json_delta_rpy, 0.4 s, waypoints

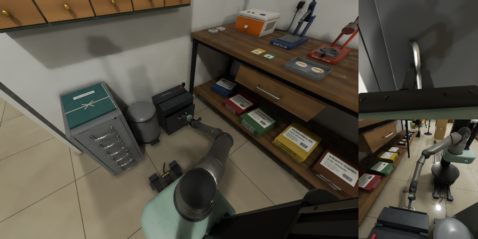R 634 -406 229, 95 -1 -31, -31 0 -95, 10. Camera -5 105 1155, 52 -38 -77, -59 -81 0

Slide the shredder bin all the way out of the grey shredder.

{"arm": {"position": {"x": -82.9, "y": 0.2, "z": -0.9}, "rotation": {"roll": 0.1, "pitch": 0.2, "yaw": 0.5}, "grip": 0.08}}
